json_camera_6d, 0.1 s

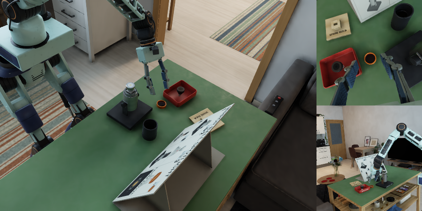R 3 -79 1216, 23 91 33, -81 37 -46, 62. Base. Camera 1670, 9 -69 -72
{"arm": {"position": [0.003, -0.079, 1.216], "rotation": [0.542, 0.163, -0.824, -0.807, 0.373, -0.457], "gripper": 0.062}, "base": [0.000, 0.000, 0.000]}

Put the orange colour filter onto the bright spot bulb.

{"arm": {"position": [0.008, -0.078, 1.210], "rotation": [0.429, 0.206, -0.880, -0.889, 0.271, -0.370], "gripper": 0.062}, "base": [0.000, 0.000, 0.000]}
